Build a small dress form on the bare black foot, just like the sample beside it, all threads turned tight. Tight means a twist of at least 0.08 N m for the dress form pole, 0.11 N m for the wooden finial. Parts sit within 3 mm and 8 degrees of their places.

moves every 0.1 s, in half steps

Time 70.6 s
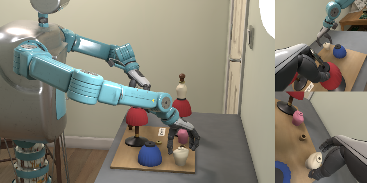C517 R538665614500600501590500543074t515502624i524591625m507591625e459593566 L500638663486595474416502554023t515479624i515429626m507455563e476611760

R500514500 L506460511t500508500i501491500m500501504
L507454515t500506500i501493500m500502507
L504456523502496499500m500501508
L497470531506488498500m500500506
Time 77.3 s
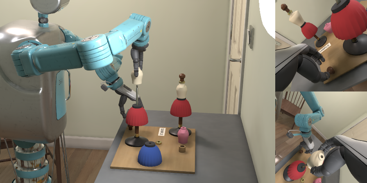C517 R499605663500600500511500599053t515512624i524580625m507580625e466569576 L493663697500600500400500500035t515478624i524428625m506428626e469618770

hold
R502502499502498499500
R502506496
R502508496
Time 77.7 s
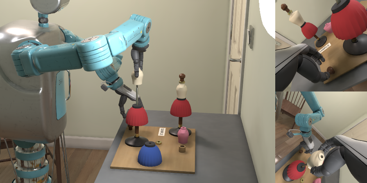C517 R499606662500600501510499600053t515512624i524580625m507580625e466570576 L493663697500600500400500500035t515478624i524428625m506428626e469618770

R502510499500498500500t502517498
R500514500
R500516500
R500516500
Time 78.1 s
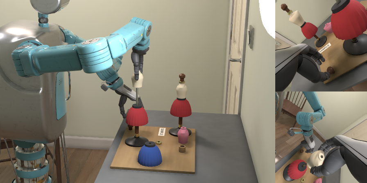C517 R499609662500600501509499600053t516512624i524580625m507580625e466571576 L493663697500600500400500500035t515478624i524428625m506428626e469618770

R500516500
R500514500
R500510500
R500506500
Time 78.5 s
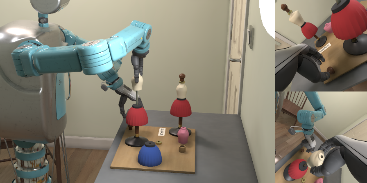C517 R499611662500600501509499600053t516512624i524580625m507580625e466573575 L493663697500600500400500500035t515478624i524428625m506428626e469618770

hold
hold
hold
R500508500
R500520500
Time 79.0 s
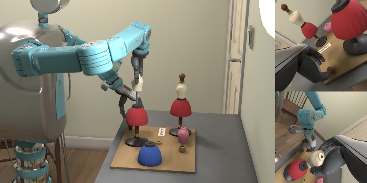C517 R499613662500600501509499600053t516512624i524580625m507580625e466573575 L493663697500600500400500500035t515478624i524428625m506428626e469618770

R500540500
R500552500e502516499
R500554500500498500500
R500548500
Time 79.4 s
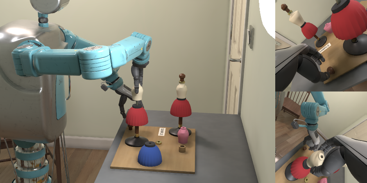C517 R499623662500600501508499600053t516512624i524580625m507580625e466577575 L493663697500600500400500500035t515478624i524428625m506428626e468618770

R500540500
R500528500
hold
R500504500
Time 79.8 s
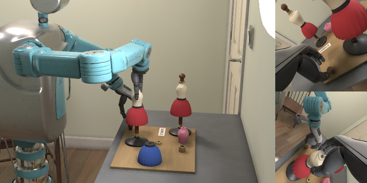C517 R499628662500600501508499600053t516512624i524580625m507580625e467580575 L493663697500600500400500500035t515478624i524428625m506428626e468618770

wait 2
Rt500509500i499495500m500496500
Rt500499500i500499500m500499500
Ri500501500m500501500
R500498500t500499500i500502500m500502500
R500486500t500499500i500503500m500503500
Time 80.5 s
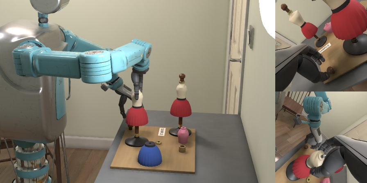C517 R499628662500600501508499600057t516510624i524582625m507581625e467580575 L493663697500600500400500500035t515478624i524428625m506428626e468618770

R500470500t500498500i500503500m500503500
R500454500t500493500i500508500m500508500
R503442500i500508500m500508500
R513444497500504500500m500506500e498470504
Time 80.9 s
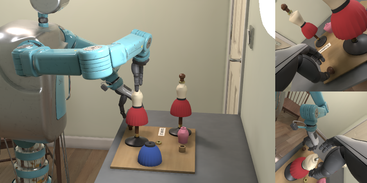C517 R500617662500600501508499600072t516503624i524590625m507589625e467576575 L493663697500600500400500500035t515478624i524428625m506428626e468618770

R526452497500508500500
R530468496500510500500
R529480497500510500500m500501500
R519492497
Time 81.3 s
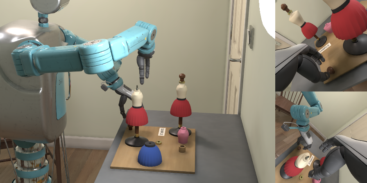C517 R505611661500600501515499599074t516502624i524591625m507591625e467572577 L493663697500600500400500500035t515478624i524428625m506428626e469618770

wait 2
R500500500
hold
Rm500499500
Rt500497500i498504500m499487497
Rt500491500i495510500m498465482
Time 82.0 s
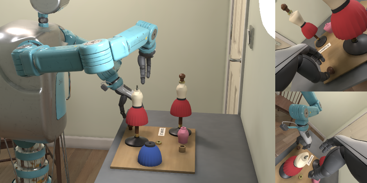C517 R506611661500600501515499599073t516500624i523594625m506582623e467572577 L493663697500600500400500500035t515478624i524428625m506428626e469618770

Rt500488499i494511499m499459463
Rt500489498i494509498m501470455
Rt500494499
Ri498502499
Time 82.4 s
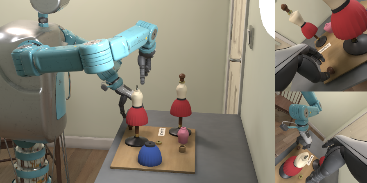C517 R506611661500600501515499599072t515488623i516605624m506544577e467572577 L493663697500600500400500500035t515478624i524428625m506428626e469618770

Rm500499496
hold
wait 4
R503512500500502500500t500505501i500489502
R507526499t500510501i500483499
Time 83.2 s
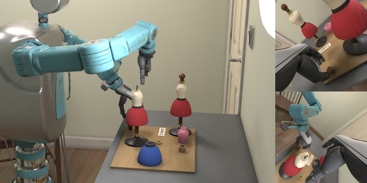C517 R506612661501600501516499599069t516489623i516602624m506544574e467573577 L493663697500600500400500500035t515478624i524428625m506428626e469618770

R513548497500504500500t499512501i499484495
R520568496500506500500t500511499i500487488
R526592497500510500500t500511493i501488485e506536501
R530610496500510500500t500512486i501490489e508542506
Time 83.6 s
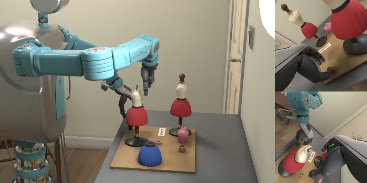C517 R510626661500600501520499598042t516505623i516580613m506544574e468579577 L493663697500600500400500500035t515478624i524428625m506428626e469618770

R533620496500510500500t500511484i500495494e510550512
R533622496499510498500t501511489i500498499e510556515
R533622496499512498500t499500500i500498500e510558518
R532616494499512498500t500501502i501494499m500500498e508558519
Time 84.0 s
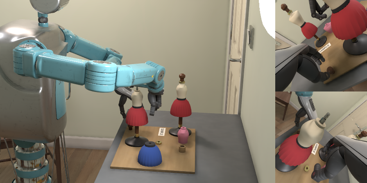C517 R516648660500600500526500597027t516517608i516574608m506544574e470590580 L493663697500600500400500500035t515478624i524428625m506428626e468618770

R526602497500508500500t500502498i500498500m501500500e507552521
R520584496502506499500t501502496m500500501e505542519
R512558498m500500501e501530514
R504534499499502498500t500503499i500501500
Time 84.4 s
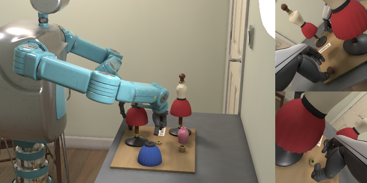C517 R521669659500600500532500595025t516518607i517572608m506544574e471599584 L493663697500600500400500500035t515478624i524428625m506428626e469618770

R501516502t500503499i501497499m500500499
Rt500501500i500501500m500500499
Rt500501500i500499500
Ri499502500m500500501
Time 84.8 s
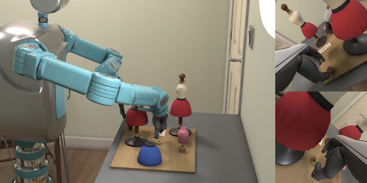C517 R521671659500600500532500595022t516521606i517571607m506544574e471600585 L493663697500600500400500500035t515478624i524428625m506428626e468618770

hold
Ri500501500
hold
R502510499
R502522499
R500534500
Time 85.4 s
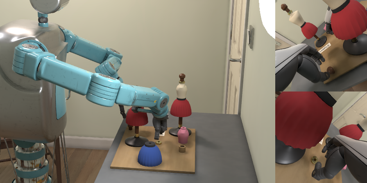C517 R522672659500600500532500595022t516521606i517573607m506544575e471602585 L493663697500600500400500500035t515478624i524428625m506428626e468618770

R500538500503500500500
R500536500
R498528501
R498516501
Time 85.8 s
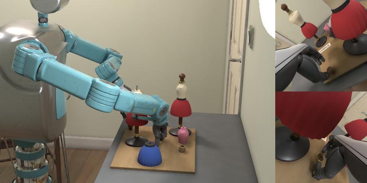C517 R521680659500600501532499595022t516521606i517573607m506544575e471606586 L493663697500600500400500500035t515478624i524428625m506428626e468618770

R500506500
hold
Ri500500501
hold
R499504498498500501500t501505500i500496500
R499506498i500495500
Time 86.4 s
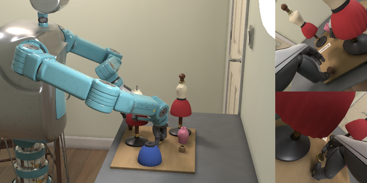C517 R522680659500600501532499595022t516521606i517572607m506544575e471607587 L493663697500600500400500500035t515478624i524428625m506428626e468618770

hold
R499506498497500500500i500496500
Rt500502500i500496500
Rt500502500i500496501
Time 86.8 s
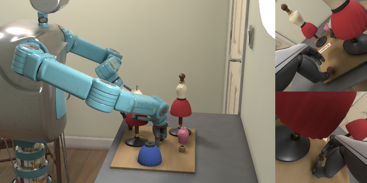C517 R522680660500600500532500595016t517525606i517568607m506544575e471606587 L493663697500600500400500500035t515478624i524428625m506428626e468618770

R497506497t500503500i500496501
Rt501504500i501496501
Rt501504500i501495500
hold
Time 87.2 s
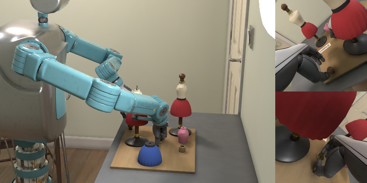C517 R522680660501600500532500595010t518529606i518564608m506544575e471606587 L493663697500600500400500500035t515478624i524428625m506428626e468618770

Rt500499500i500499500m500500499
Rt500501499i500497499m500500497
R496502495
R496490495498500501500t500503499i500496499m500500497
R497466497m500500497
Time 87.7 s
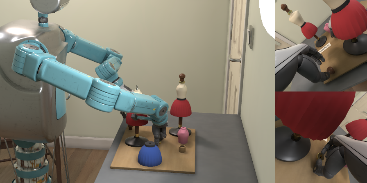C517 R521679659500600500532500595010t518529606i518564608m506544571e471606587 L493663697500600500400500500035t515478624i524428625m506428626e468618770

R498436501500502500500t500503499i501496499m500500497e504458483
R496408501500504500500m500500497e503440479
R493386501500506500500m500500497e500432474
R490372500500508500500e495428475
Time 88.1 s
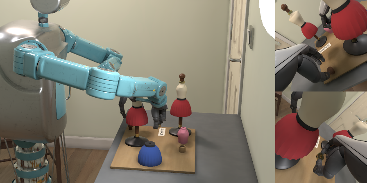C517 R520662660500600500535500594009t518530606i518564608m506544568e471595582 L493663697500600500400500500035t515478624i524428625m506428626e469618770

R486368501500508503500m500500497e492428478
R486364501501510502500e490426482
R483364504500512500500
R481372503500514500500
